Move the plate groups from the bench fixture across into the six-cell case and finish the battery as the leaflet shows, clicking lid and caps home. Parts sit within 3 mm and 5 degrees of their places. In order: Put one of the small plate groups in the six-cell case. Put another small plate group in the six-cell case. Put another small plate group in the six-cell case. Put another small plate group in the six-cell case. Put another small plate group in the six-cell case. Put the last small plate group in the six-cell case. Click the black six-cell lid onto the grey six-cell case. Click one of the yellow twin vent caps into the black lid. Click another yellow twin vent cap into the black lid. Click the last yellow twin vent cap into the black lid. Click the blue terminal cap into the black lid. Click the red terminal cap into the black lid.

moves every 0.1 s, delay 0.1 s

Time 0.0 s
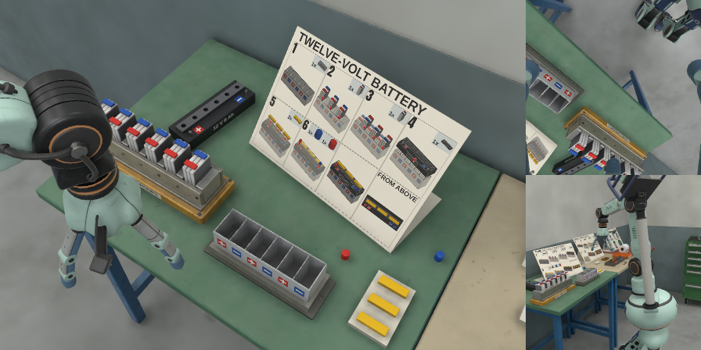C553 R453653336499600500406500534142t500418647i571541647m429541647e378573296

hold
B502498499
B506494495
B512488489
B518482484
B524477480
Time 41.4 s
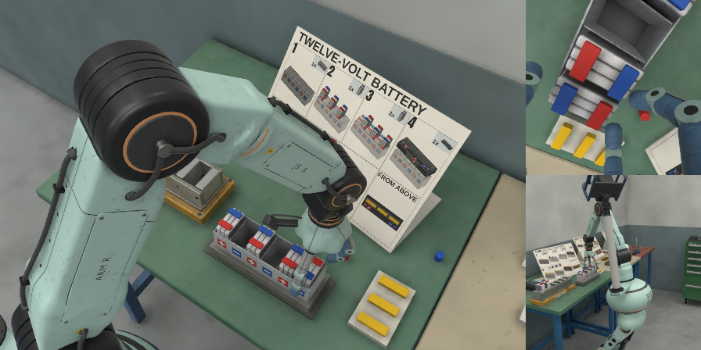C553 R527710359500600500556501583071t500420646i522513646m479512646e473584333

hold
hold
hold
R501501500
hold
R500501500
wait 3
R500488500
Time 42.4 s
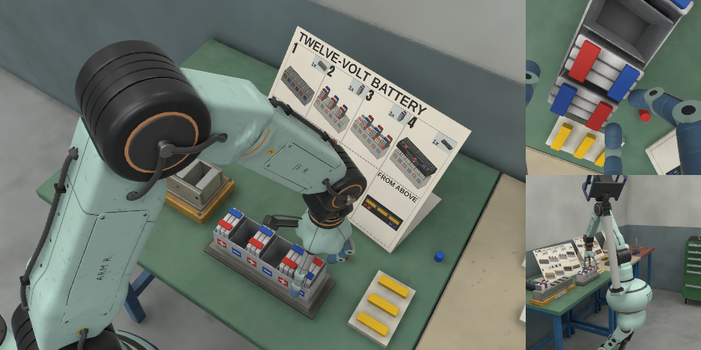C553 R527710359500600500556501583071t500419646i522512647m478512647e473584334

R498476502500499500500
R488470508499490500500
R475471517499479500500
R462480526500469500500
R454490532500461500500
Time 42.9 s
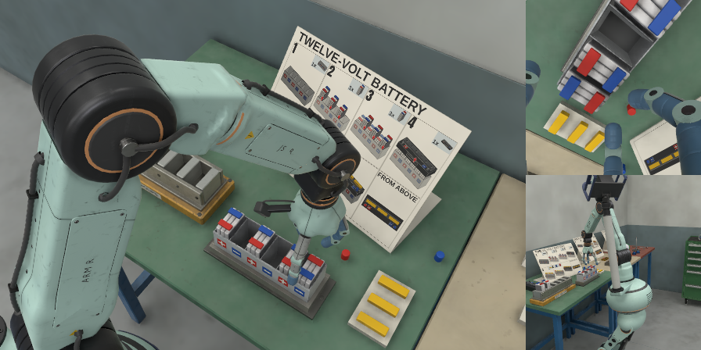C553 R519697365500600499537501593071t500419646i522512647m478512647e461579330

R451495534500458500500
R450496535500458501500
R449496535500457501500
R449497535500457501500
R449496536500457501500
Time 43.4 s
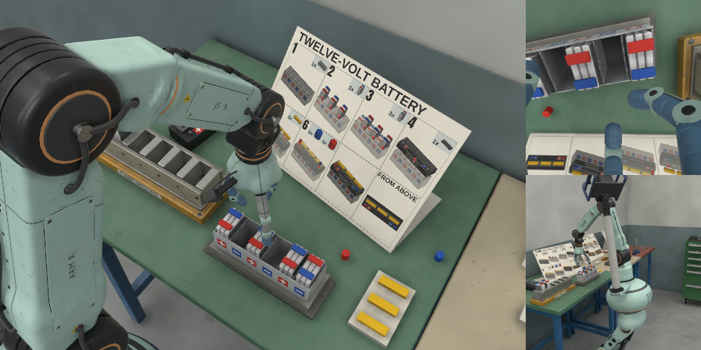C553 R493694383502600499460502592071t500419646i522512647m478512647e452577330

R449496536500457501500
R450496535501458501500
R449497535501457501500
R450497535500458501500
R448496536500457501500
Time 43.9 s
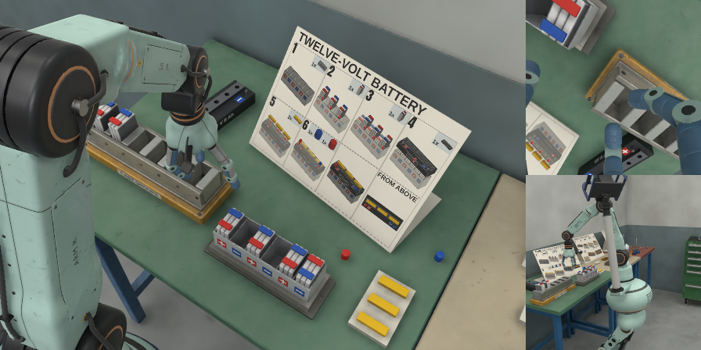C553 R465692403502600500406502534071t500419646i522512647m478512647e448578336

R450496535500458502500
R450497535500457501500
R450499535500458501500
R451501534500459501500
R455504531501461501500
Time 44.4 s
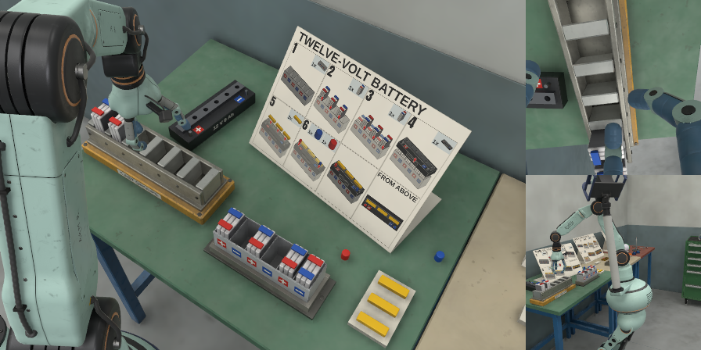C553 R438690422502600500410501456071t500419646i522512647m478512647e441583349

R460506528501465501500
R469507521500474501500
R480506514500483501500
R490503508501491501500
hold
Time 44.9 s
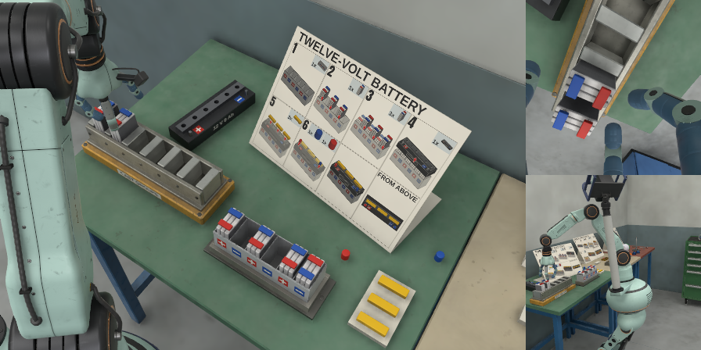C553 R422693433501600500441501419071t500419646i522512647m478512647e436588358

hold
hold
R501510500
R501520500499501500500
R500523500
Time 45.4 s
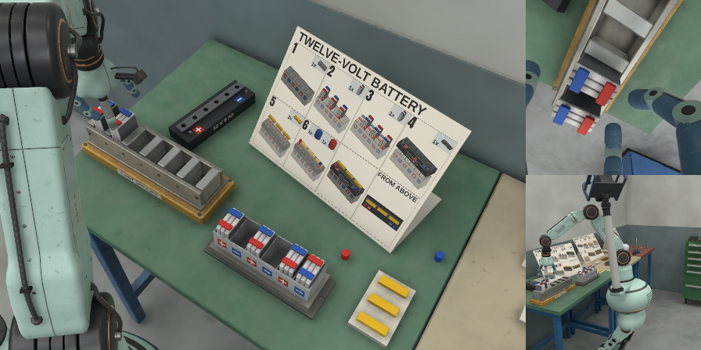C553 R422696433500600501443501418071t500419646i522512647m478512647e436589360

R500519500
R500511499
hold
R500500500
hold
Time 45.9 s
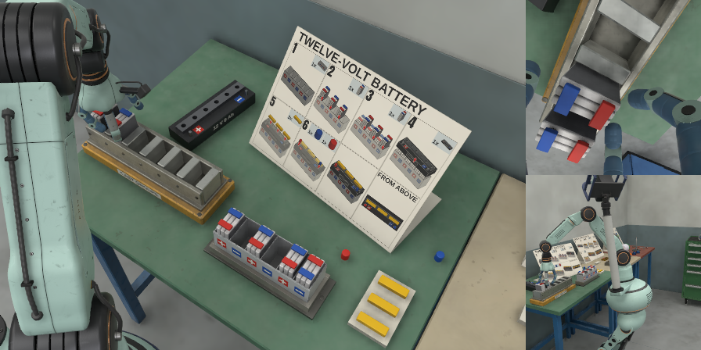C553 R422702433500600500442500418071t500419646i522512647m478512647e436591363

Rt500510501i495497500m505497500
Rt500523500i489494500m510494500
Rt500522500i489494500m511494500
Rt500519499i495497500m505497500
Rt500503499i500500499m505497499
Rt500512500i488492493m511492493
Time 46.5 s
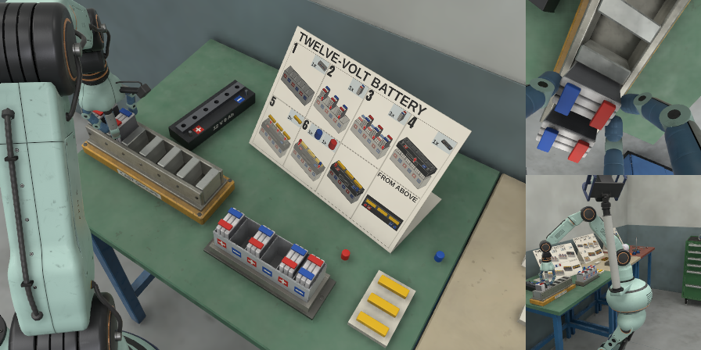C553 R422702433500600500442500418044t500441647i513509648m487509648e436591363

Rt500522498i477485484m522485484
Rt500533495i472481477m527482477
Ri479483482m520483482
Ri481482483
Rt500531496m519482483
Ri482481483
R499498500
Rm518481483
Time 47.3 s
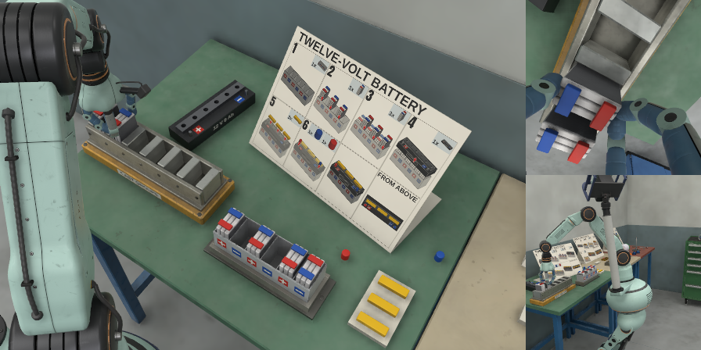C553 R422703433500600500442500418035t500441646i505507644m494507644e436591363

R500498500
Ri483480483
hold
R500492500i483480484m517480484
R500480500
R500466499500500500500
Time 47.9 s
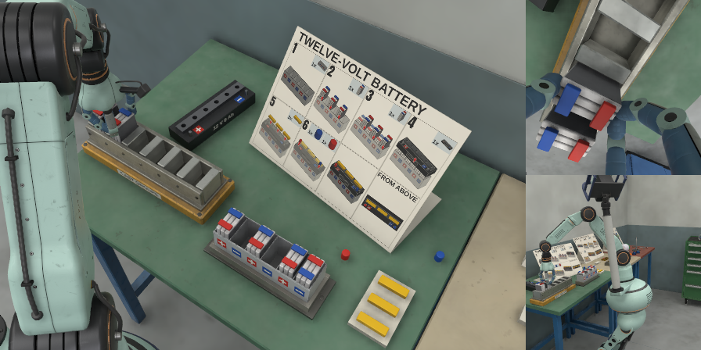C553 R422701433500600500442500418035t500441646i505507644m494507644e436590361

R501453498t500531496i484480484m516480484
R507456493500509500500i478484480m522484480
R518467484500525500500
R529482476500536500500
R534493473500542500500
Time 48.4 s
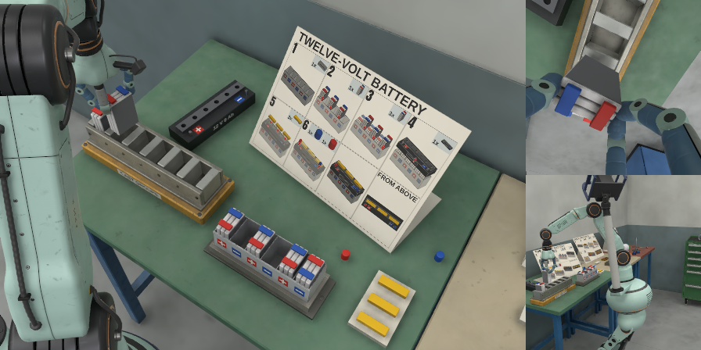C553 R427681429500600500424500435035t500442646i505507644m494507644e440582349

R537498472500546500500
R539500473500547500500
R540500474500545500500
R542500473499545499500m522483481
R545500472499546499500
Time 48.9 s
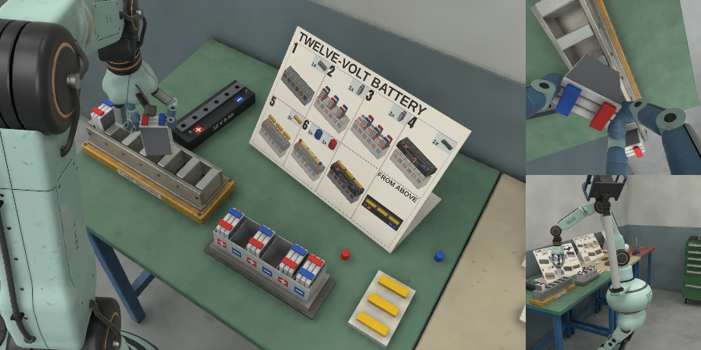C553 R448681414499600501401498515035t500442646i505507644m494507644e445577335

R545500473500545499500
R548499471500546499500
R548499470499545499500
R550500469499545499500
R551500468499545499500
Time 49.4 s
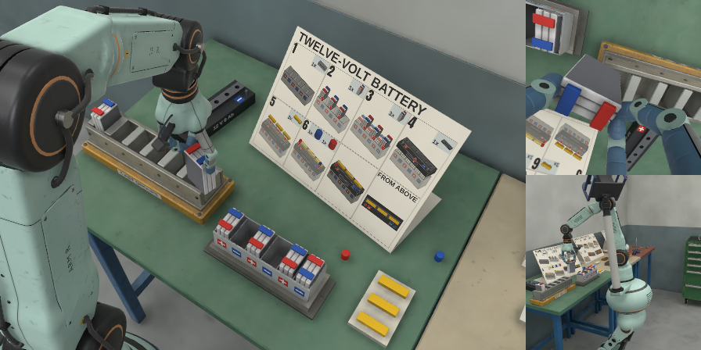C553 R473682397499600501448499586035t500442646i505507644m494507644e447575326

R551499466499545499500
R551500464499545499500
R550501463499544499500
R549502463499541499500
R541502468499532499500
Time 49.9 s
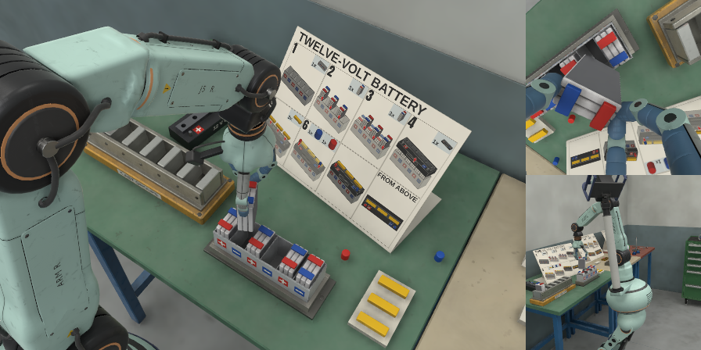C553 R498682380499600501523499597035t500442646i505507644m494507644e449575323

R530502477499522499500
R518501486499513499500
R507500494
hold
hold
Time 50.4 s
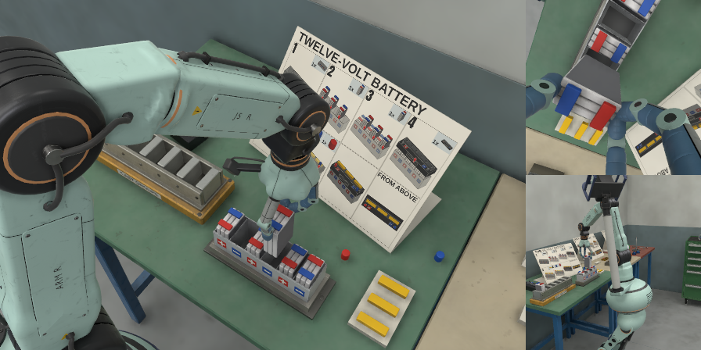C553 R512684369500600501557499582035t500442646i505507644m494507644e452576324

R500499501499500500500
R500499500
hold
hold
hold
R500499500
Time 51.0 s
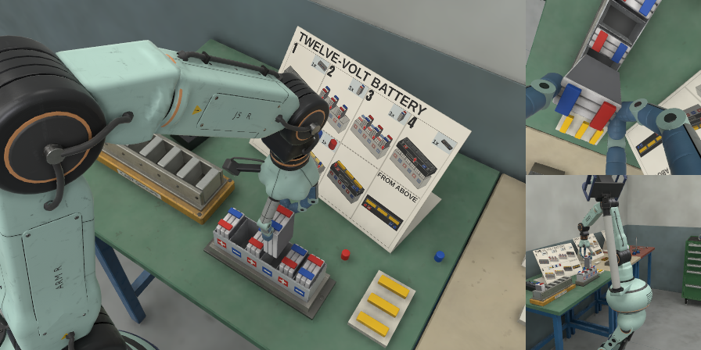C553 R512684369501600500557499582035t500442646i505507644m494507644e452576324

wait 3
R500507501498500501500
R500516501
R500518501498500500500
R500517500498500500500
R500520500
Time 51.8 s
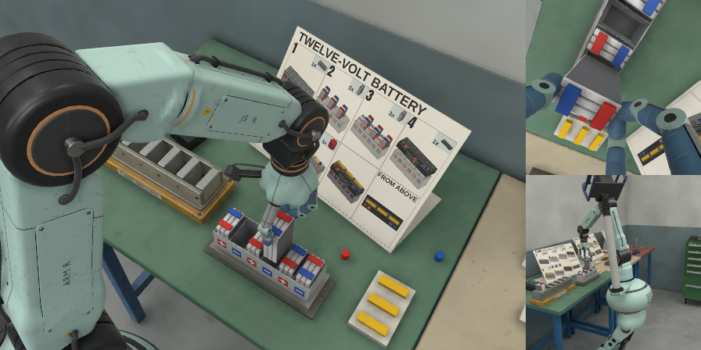C553 R512691369500600498557502582035t500442646i505507644m494507644e456577328

R500525500
R500529500
R500529500
R499526500
R499519500
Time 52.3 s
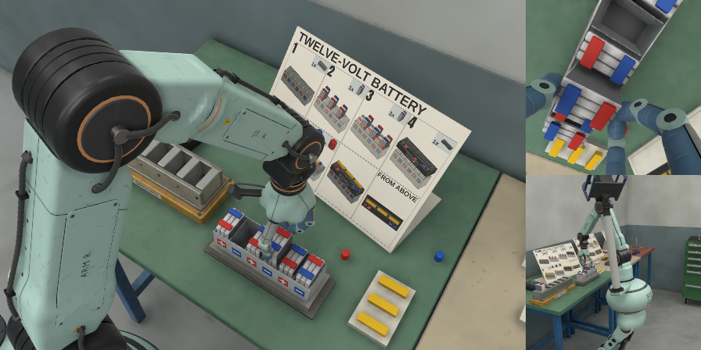C553 R512704369500600497557502582035t500442646i505507644m494507644e463580333

R500509500
Ri479483481
hold
hold
R500501500t500491500i510501501m490502501
Rt500489500
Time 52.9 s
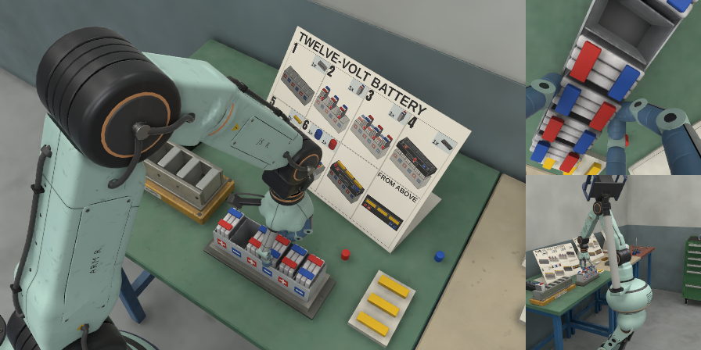C553 R512710369500600497557502582035t500441646i505507644m494507644e466582336

Rt500487499i511502502m489502502
R500499500t500489499i513502503m487503503
Ri515502504m485503504
Rt500495500i516503504m485504504
R499503500t500496500i516506504m494504501
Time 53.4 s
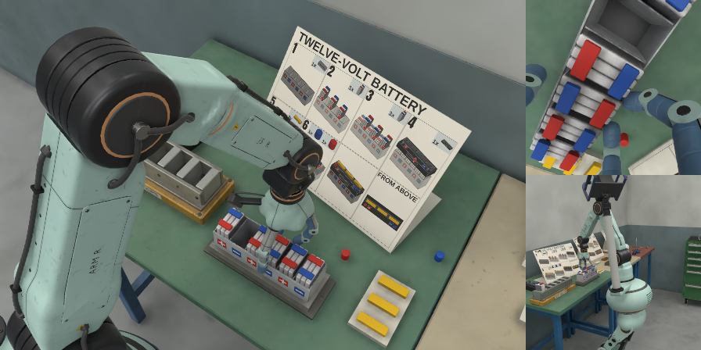C553 R512709369500600497557502582068t500424646i520508645m475511648e466582336

R499503500t500495500i514509504m502502499
Rt500495500i512512504m506500499
Rt500494499i510514504m505499499
Ri507515503
Rt500499500i500506501
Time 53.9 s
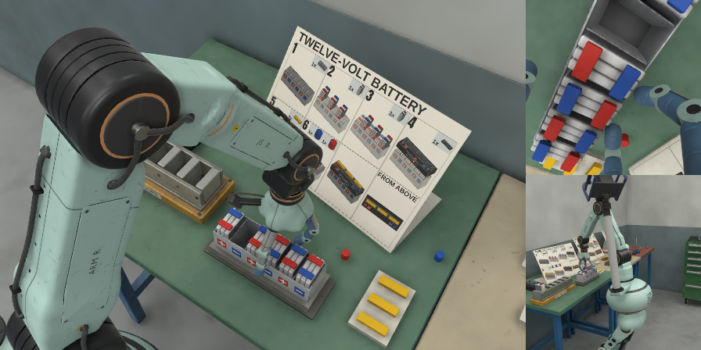C553 R511710369500600497557503582081t500416645i529521649m478512647e466582336

Rt500502501i494494499
Rt500503501i493490498
R500494500
R500483500501500500500i497496499
R494474503502495500500t500501500
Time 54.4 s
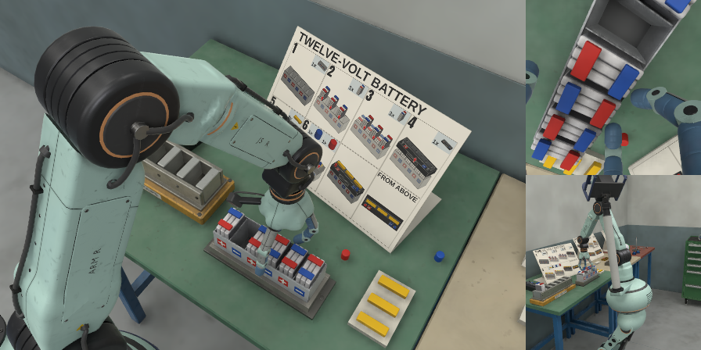C553 R511707369500600498557502582073t500418646i522513647m478512647e464581334

R484469511502485500500
R471474520501474500500
R459486528500465501500
R454494533500460501500
R452496534500457501500
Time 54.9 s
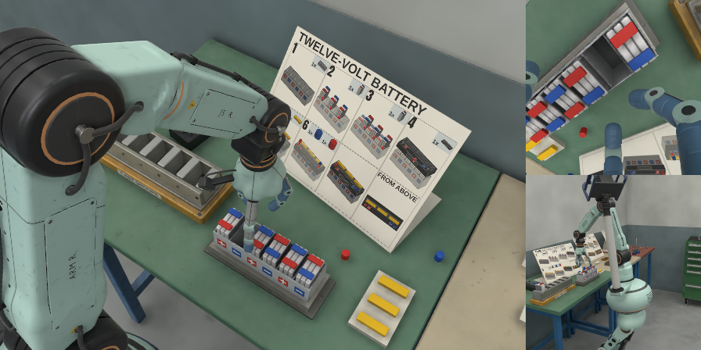C553 R495696381501600499509500600071t500419646i522513647m478512647e453577330

R451496534500456501500
R450496535500456500500
R451497534500457501500
R452497534500457501500
R452497534500457501500
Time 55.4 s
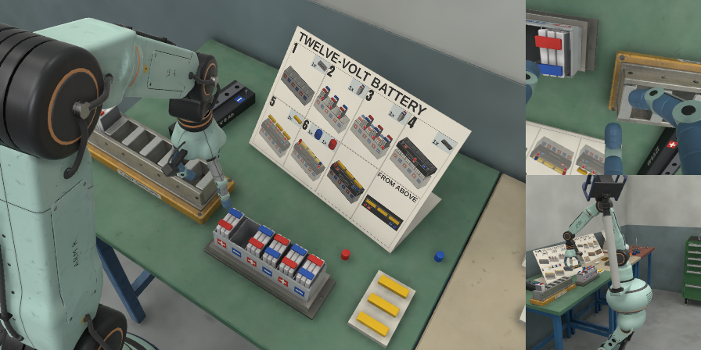C553 R471694398501600499439501579071t500419646i522513647m478512647e449577333

R451496534500457501500
R450496535500457501500
R451496535500457501500
R452497534501457501500
R452497533501457501500
